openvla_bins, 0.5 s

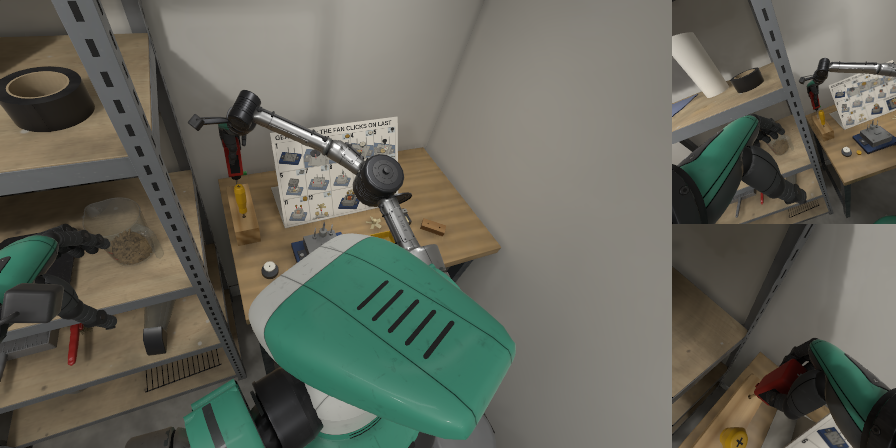R -290 -194 901, -15 64 75, -47 -72 51, 35, tips 21 21 124, 20 72 126, 3 70 125, -13 67 121, -27 66 109. L -295 71 408, 12 34 93, 37 85 -36, 90, tips 15 6 124, 21 -99 125, 4 -100 125, -12 -100 122, -28 -100 105. Base. Camera 850, 11 -62 -77

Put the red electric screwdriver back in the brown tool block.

125 142 146 128 128 128 52 128 128 128 128 128 128 128 128 128 128 128 128 128 128 128 128 128 128 128 128 128 240 128 128 128 128 128 128 128 128 128 128 128 128 128 128 128 128 128 128
